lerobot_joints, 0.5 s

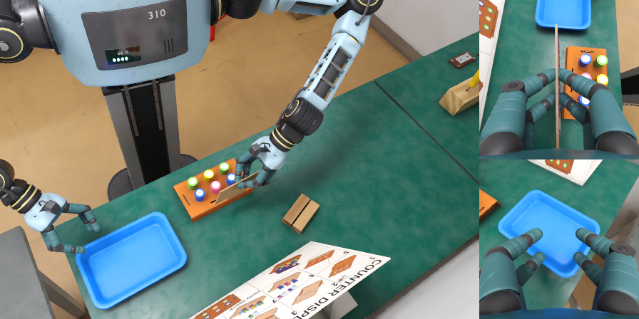R joints 9 95 -59 133 -2 -6 152, 359 -230 129, 53 53 -67, 71 -71 0, 40, tips 19 -28 131, 19 28 131, -19 28 131, -19 -28 131. L joints 74 80 -108 128 -83 34 -134, 350 160 147, 12 -63 -77, -97 -22 3, 0, tips 19 4 130, 19 -9 131, -19 -7 131, -19 5 131. Torso joints 768. Base. Camera 749 -89 974, -47 27 -84, 37 92 9
{"right_j1.pos": 9.2, "right_j2.pos": 95.2, "right_j3.pos": -59.5, "right_j4.pos": 132.7, "right_j5.pos": -2.3, "right_j6.pos": -6.4, "right_j7.pos": 151.6, "right_grip.pos": 36, "right_thumb_x.pos": 18.6, "right_thumb_y.pos": -28.0, "right_thumb_z.pos": 131.0, "right_index_x.pos": 18.6, "right_index_y.pos": 28.3, "right_index_z.pos": 130.9, "right_middle_x.pos": -18.6, "right_middle_y.pos": 28.0, "right_middle_z.pos": 130.8, "right_ring_x.pos": -18.6, "right_ring_y.pos": -28.2, "right_ring_z.pos": 131.1, "left_j1.pos": 74.5, "left_j2.pos": 80.4, "left_j3.pos": -107.5, "left_j4.pos": 128.0, "left_j5.pos": -83.1, "left_j6.pos": 33.7, "left_j7.pos": -134.1, "left_grip.pos": 0, "left_thumb_x.pos": 18.8, "left_thumb_y.pos": 3.7, "left_thumb_z.pos": 130.4, "left_index_x.pos": 18.6, "left_index_y.pos": -8.7, "left_index_z.pos": 130.7, "left_middle_x.pos": -18.6, "left_middle_y.pos": -7.2, "left_middle_z.pos": 131.2, "left_ring_x.pos": -18.6, "left_ring_y.pos": 5.3, "left_ring_z.pos": 130.7, "t1.pos": 768.1, "forward.pos": 0.0, "left.pos": 0.0, "turn_left.pos": 0.0}

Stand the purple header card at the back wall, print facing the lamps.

{"right_j1.pos": 9.4, "right_j2.pos": 95.1, "right_j3.pos": -59.7, "right_j4.pos": 132.6, "right_j5.pos": -2.6, "right_j6.pos": -6.4, "right_j7.pos": 151.8, "right_grip.pos": 36, "right_thumb_x.pos": 18.6, "right_thumb_y.pos": -27.7, "right_thumb_z.pos": 131.1, "right_index_x.pos": 18.6, "right_index_y.pos": 27.6, "right_index_z.pos": 130.8, "right_middle_x.pos": -18.6, "right_middle_y.pos": 28.8, "right_middle_z.pos": 131.3, "right_ring_x.pos": -18.6, "right_ring_y.pos": -28.6, "right_ring_z.pos": 131.0, "left_j1.pos": 69.9, "left_j2.pos": 73.0, "left_j3.pos": -111.7, "left_j4.pos": 127.4, "left_j5.pos": -89.9, "left_j6.pos": 26.4, "left_j7.pos": -131.7, "left_grip.pos": 0, "left_thumb_x.pos": 18.8, "left_thumb_y.pos": -18.3, "left_thumb_z.pos": 116.4, "left_index_x.pos": 18.6, "left_index_y.pos": 24.7, "left_index_z.pos": 107.1, "left_middle_x.pos": -18.6, "left_middle_y.pos": 28.0, "left_middle_z.pos": 105.6, "left_ring_x.pos": -18.6, "left_ring_y.pos": -27.5, "left_ring_z.pos": 105.9, "t1.pos": 768.6, "forward.pos": 0.0, "left.pos": 0.1, "turn_left.pos": 0.0}
